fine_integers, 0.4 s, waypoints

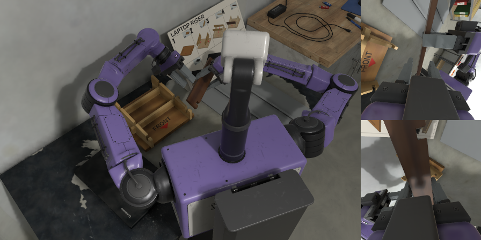R 522 -108 187, 36 62 -70, -46 -53 -71, 51. L 507 -36 224, -46 -53 -71, -47 -54 70, 42. Base. Camera -364 242 1113, 61 -17 -77, -31 -95 -4
52152,-10808,18655,-22277,7618,-1987,5136,50723,-3567,22423,22388,-8337,-3422,4178,0,0,0

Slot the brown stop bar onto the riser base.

52128,-10796,18694,-22270,7620,-1978,4136,48940,-6017,19639,22402,-8320,-3401,4178,20,0,3
